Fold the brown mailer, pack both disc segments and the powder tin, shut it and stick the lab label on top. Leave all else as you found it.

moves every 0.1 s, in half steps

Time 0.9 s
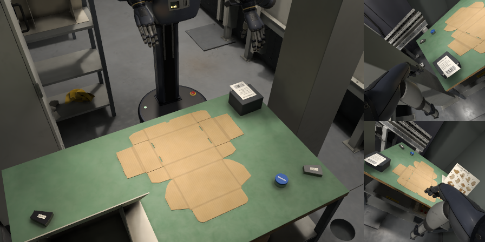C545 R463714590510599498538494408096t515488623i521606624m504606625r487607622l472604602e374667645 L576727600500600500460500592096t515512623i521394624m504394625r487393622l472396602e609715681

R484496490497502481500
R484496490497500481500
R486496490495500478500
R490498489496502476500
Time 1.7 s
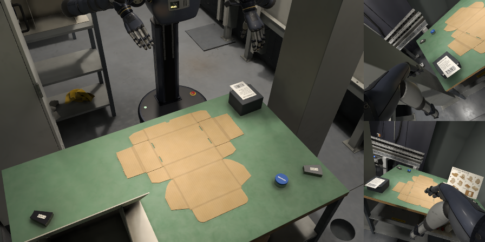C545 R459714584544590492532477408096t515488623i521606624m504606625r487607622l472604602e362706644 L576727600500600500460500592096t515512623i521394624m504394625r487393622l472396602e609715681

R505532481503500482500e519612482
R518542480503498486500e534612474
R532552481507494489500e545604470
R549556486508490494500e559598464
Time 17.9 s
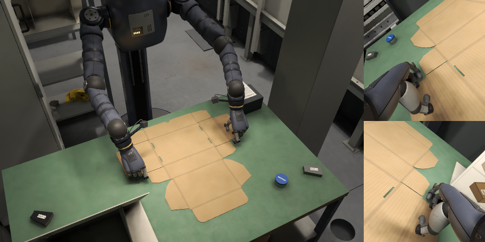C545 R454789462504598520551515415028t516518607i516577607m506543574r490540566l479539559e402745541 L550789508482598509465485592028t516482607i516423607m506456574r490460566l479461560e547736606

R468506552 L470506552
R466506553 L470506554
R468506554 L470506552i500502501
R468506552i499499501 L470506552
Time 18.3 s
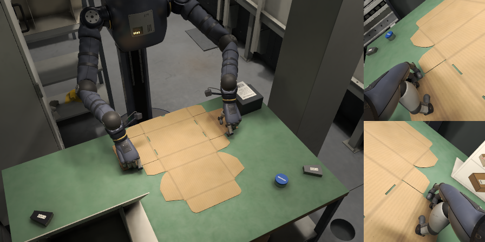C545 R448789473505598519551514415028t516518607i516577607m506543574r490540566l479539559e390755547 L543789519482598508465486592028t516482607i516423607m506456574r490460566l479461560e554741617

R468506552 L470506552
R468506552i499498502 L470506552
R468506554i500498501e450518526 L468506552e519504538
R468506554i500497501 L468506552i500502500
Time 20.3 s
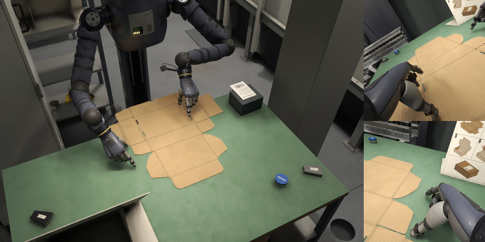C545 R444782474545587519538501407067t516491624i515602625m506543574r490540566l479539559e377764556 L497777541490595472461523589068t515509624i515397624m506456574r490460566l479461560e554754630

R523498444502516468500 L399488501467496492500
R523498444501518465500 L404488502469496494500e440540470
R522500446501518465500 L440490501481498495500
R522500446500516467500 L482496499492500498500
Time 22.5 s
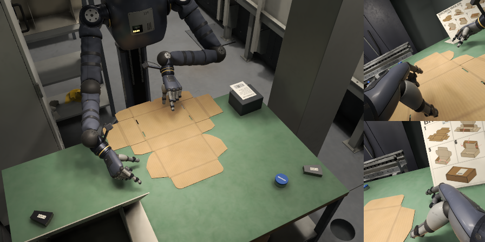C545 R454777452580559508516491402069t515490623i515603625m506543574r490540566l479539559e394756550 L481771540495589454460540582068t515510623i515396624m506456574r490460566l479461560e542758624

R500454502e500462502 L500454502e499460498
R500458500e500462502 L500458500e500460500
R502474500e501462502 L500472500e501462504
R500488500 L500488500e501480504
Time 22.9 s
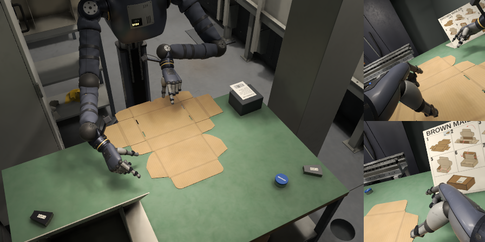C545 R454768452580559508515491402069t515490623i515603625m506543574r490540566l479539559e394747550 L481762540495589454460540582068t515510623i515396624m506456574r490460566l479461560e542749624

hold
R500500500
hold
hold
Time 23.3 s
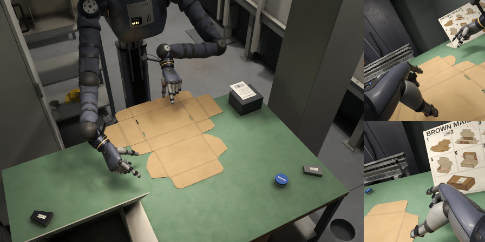C545 R454768452580559508516492402069t515490623i515603625m506543574r490540566l479539559e394746550 L481762540495589454460540582068t515510623i515396624m506456574r490460566l479461560e542749624

R502504500 L500504500
R503528503500502500500 L500524500
R507554504499502498500 L500544502
R511570505499502498500 L500554502
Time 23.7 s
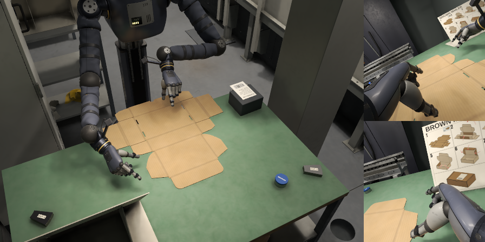C545 R454774453581558507515491402069t515490623i515603625m506543574r490540566l479539559e395747551 L481767541495589454460540582068t515510623i515396624m506456574r490460566l479461560e541751626

R511564505500504498500 L502556500
R505538503 L502552500e500508515
R501512502 L500546500
L500534500
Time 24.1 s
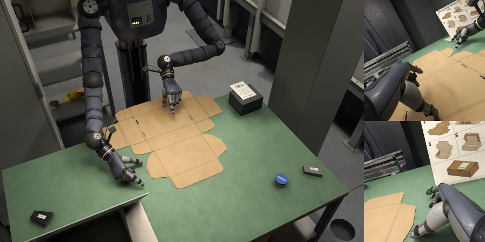C545 R456783453582558506513491401069t515490623i515603625m506543574r490540566l479539559e398748552 L481777540495589454460540583068t515510623i515396624m506456574r490460566l479461560e541753629

L500522502
L500518500
R504502501 L500516500
R517502506499502496500 L500510500
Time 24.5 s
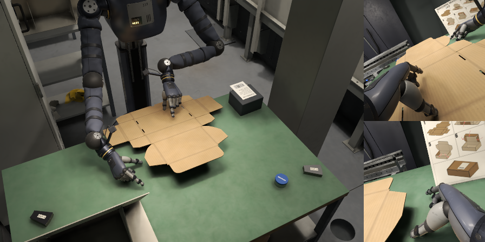C545 R456783454581558506513491401069t515490623i515603625m506543574r490540566l479539559e398748552 L481783540495589454460540583068t515509623i515396624m506456574r490460566l479461560e540755631

R531502514500506492500
R539502518502508492500
R539502516500508492500
R539504516500506492500
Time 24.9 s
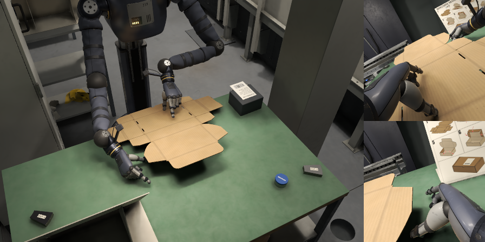C545 R464783457585553501507491401069t515490623i515603625m506543574r490540566l479539559e401752556 L481783541495589454460540583068t515509624i515396624m506456574r490460566l479461560e540755631

R535504515502506492500 L500502500502500500500t500501499
R522502510501504496500 L503504497513500505500t500500499
L504506491524500510500
L505506489530500514500t500499500
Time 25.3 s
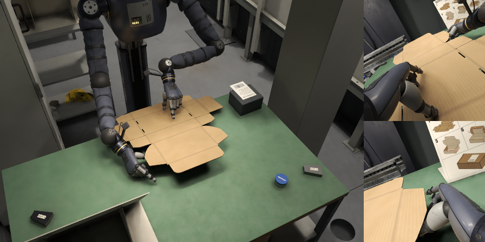C545 R469783459586550499504491401069t515490623i515603625m506543574r490540566l479539560e404754559 L482784540491593464459530586068t516509623i515396624m506456574r490460566l479461560e540753629

L505506489530500514500t500496501e505480474
R504502501 L504506493530500514500t500499501e505480474
L503506495530500514500t500501501e502484476
R502502500 L503510495522502512500
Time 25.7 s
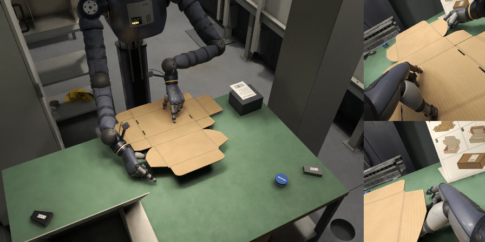C545 R469783459586550499504490401068t514490623i515603625m506543574r490540566l479539559e404754559 L482785539481597485457505590068t515508624i515395624m506456574r490460566l479461560e541750623

L503514497515500508500t500502500i500502501
L500518498509500504500
Rt502500500 L500520500i500503501
Rl500499500 Lt499500500i500503501
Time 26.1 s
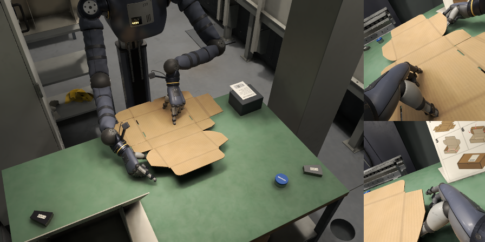C545 R469783459586550499504490401068t513490623i515603625m506543574r490540566l479539560e404755559 L482786539477597490457499590070t516510624i515395624m506456574r490460566l479461560e540749622

R500502498t503500500 Lt499500500i501503501
Li501504501
L500518502
Rt503500500
R504498499505500497500t503500499 Lt498499500
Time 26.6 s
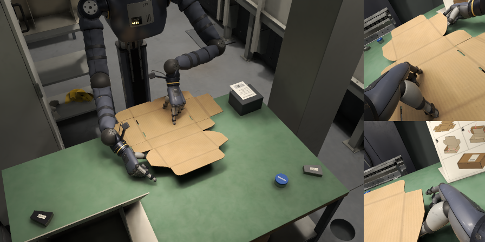C545 R469784459586550499505490401067t515491624i515603625m506543574r490540566l479539560e404755559 L482786539477597490457499590069t516511623i515397625m506456574r490460566l479461560e540749623

R511494497514496493500t503501500 Lt498498500
R515486500523494489500t503502500
R514480503528494489500l500501500
R510472509529490491500 Lt498497501
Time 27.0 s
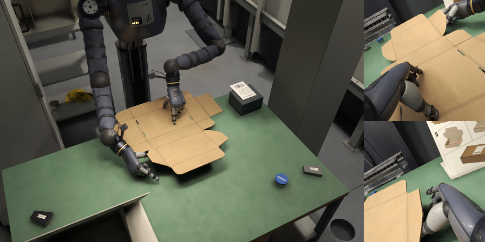C545 R471781460590543509508504400065t514494623i515603625m506543574r490540566l479539560e405751556 L482786538477597490456499590070t516512623i515397625m506456574r490460566l479461560e540749622

R511460515526482496500
R511456521521476499500 Lt498496501
R510456527516472502500t506499500 Lt497496501
R508458533511470505500
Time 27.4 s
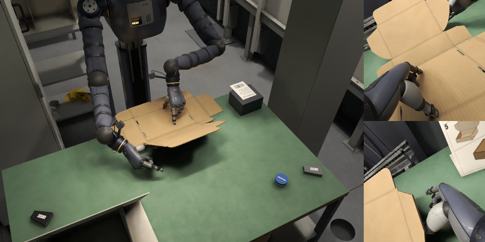C545 R473772466587539531525520405063t514496624i515603625m506543574r490540566l479539560e404746551 L482786538477597490456499590069t516511623i515397624m506456574r490460566l479461560e540749622

R505460538506468508500t506498500
R499462545504466509500 Lt497495501
R496462548499468510500 Lt497495500
R493466552495472511500
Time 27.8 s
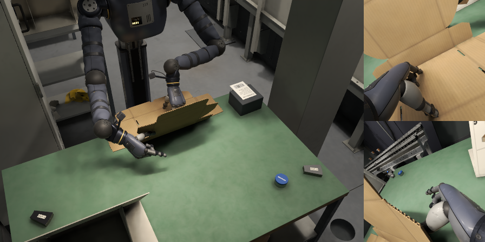C545 R473763476574543552546524414061t518497624i515603625m506543574r490540566l479539560e402743548 L482786539477597490456499590069t515511623i515397624m506456574r490460566l479461560e540749622

R488476557489478510500
R482480561485482509500t501497499 Lt497494501
R481482565483484510500t500497499
R491490537490490506500t499497499
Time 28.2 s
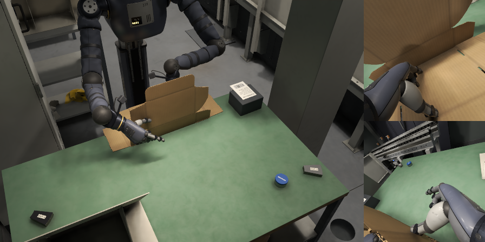C545 R469758488563553556555520419061t519497624i515603625m506543574r490540566l479539560e396750553 L482786539477597490457499590069t515511623i515396624m506456574r490460566l479461560e540749622

R506510477507504496500t499497500 Li501502500
R518522430519514490500t499498500
R521530419519520488500 Li501501500
R516532428513524489500t499498499 Li501501500
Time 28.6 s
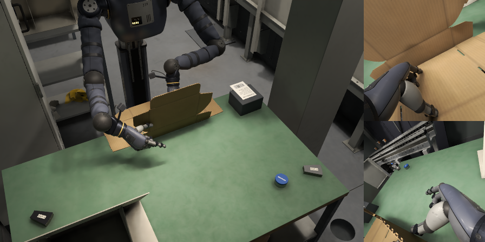C545 R472761481569546556551523417062t518497624i515603625m506543574r490540566l479539560e401744548 L482786539477597490456499590069t515510623i515396624m506456574r490460566l479461560e540749622

R509536442507530489500
R504538452500532492500 Li501500500
R502540453498534491500
R502532461500528494500 Li501500499
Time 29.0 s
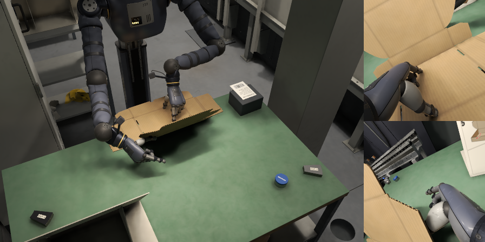C545 R473768469583539540533522408063t517495623i515603625m506543574r490540566l479539560e404743549 L482786539477597491456498590069t515509623i515395624m506456574r490460566l479461560e540749622

R501520480
R502508492500506500500
Li500499499
R501502496
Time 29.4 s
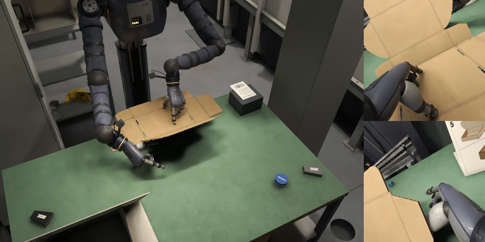C545 R474770467586538534527522406064t517495623i515603625m506543574r490540566l479539560e404744549 L482786539477597491456498590069t515509623i515395624m506456574r490460566l479461560e540749622

hold
R502496492500502500500 L504504501502500499500
R503488486500506500500 L512482503502498499500t497495501
R506482485500508500500 L538474512500498500500
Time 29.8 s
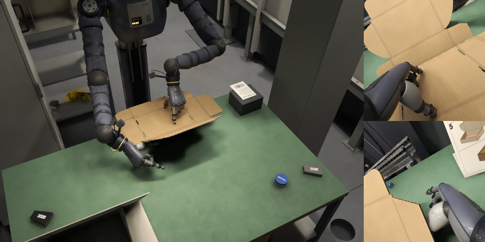C545 R474769465586538532525522406064t517495623i515603625m506543574r490540566l479539560e404744549 L483785539477597492456497590064t513506624i516397625m506456574r490460566l479461560e541749622

R507480487500508500500 L570478526498498501500t502501501i500499500e555478545
R507480489500508500500t500500501 L588488535t503503500i499500500
R507480489500508500500t499498500 L592492536500500502500i499501500
R503482486500510500500 L591494534500500502500
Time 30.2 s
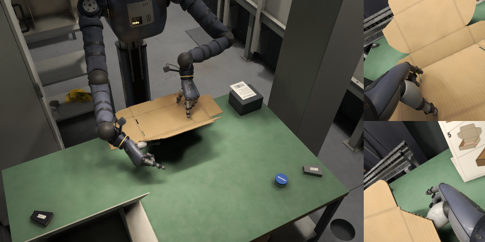C545 R476765462588538527520522404064t517494624i515603625m506543574r490540566l479539560e405743549 L501781546477597490455498589065t515507624i515398625m506456574r490460566l479461560e553744634

R502484486500510500500t499498500 L589494531500500502500t500499500
R501490490500506500500t499498500 L587494533500500502500t500499500e549462568
Rt499498500 L587494533500500502500i501501500e545456565
R500498500t499498500 L572504527500500502500
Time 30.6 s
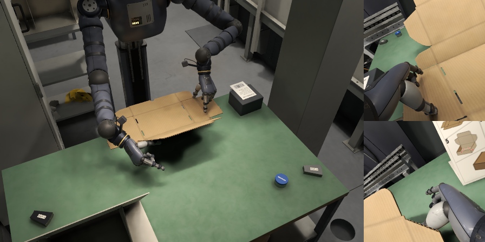C545 R476762459589538523515522404067t516491624i515603625m506543574r490540566l479539560e406742549 L520780553475596490455498589064t515507624i515400625m506456574r490460566l479461560e564736649

L547518518
L523526508
L508528502
L500530500
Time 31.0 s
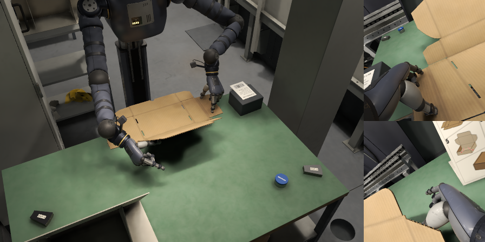C545 R476762459589538523515522404068t515490624i515603625m506543574r490540566l479539560e406743549 L527785555475596490455498589063t515507624i515400625m506456574r490460566l479461560e565735655

L498528500
R498488514500490502500 L499528504i500499500
R500474531501474504500
R500466539502466507500 L500526502504500501500i499499500
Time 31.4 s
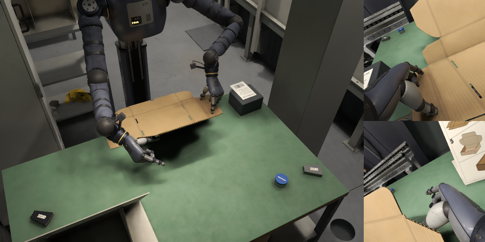C545 R475759464586540531524522405068t515490624i515603625m506543574r490540566l479539560e405742548 L527786555475596488455500589063t516507624i516401625m506456574r490460566l479461560e565735655

R499464545502462509500
R496468555499462510500
R495470561496464509500t501499500 Lt499499501
R489478567492470508500
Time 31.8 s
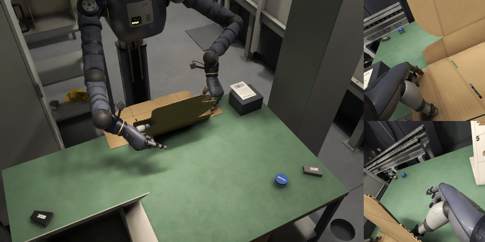C545 R473751477572546552547523415067t515491624i515603625m506543574r490540566l479539560e402740546 L527785555475596488455500589063t516507624i515401626m506456574r490460566l479461560e565735655

R481484574487476509500 Li499497499
R476492576485480511500
R476500576483484508500t500498499e454542534
R476508576482486508500t499497499 Lt498499500i499497499
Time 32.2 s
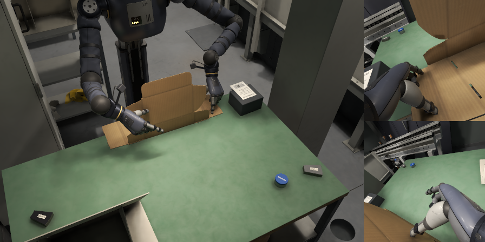C545 R469749492561556556557518420067t516492624i515603625m506543574r490540566l479539560e394749553 L527786555475596488455500589063t516506625i515401626m506456574r490460566l479461560e565735655

R477516575481486510500
R475526572481490510500t498497499 Li499496499
R474534570480492507500
R473544565480494507500t498498499 Lt498499499
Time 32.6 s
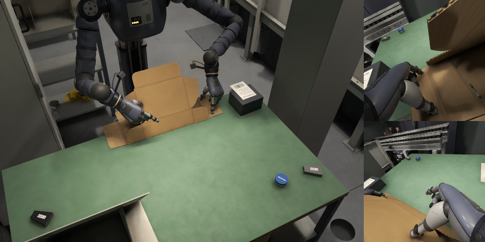C545 R461754511552570550562509422068t516490624i515603625m506543574r490540566l479539560e383759564 L527786555475596488455499589064t515507625i515399625m506456574r490460566l479461560e565735655

R477552558480496507500 Lt498500499
R484538539486496505500t498498499 L499526504t499493502i500506502m500500499r500500499l500500499
R495516513493498502500t497499499 Lt500484503i501516503m500500497r500500497l500500497
R502506499 Lt500483503i500517503l501500497
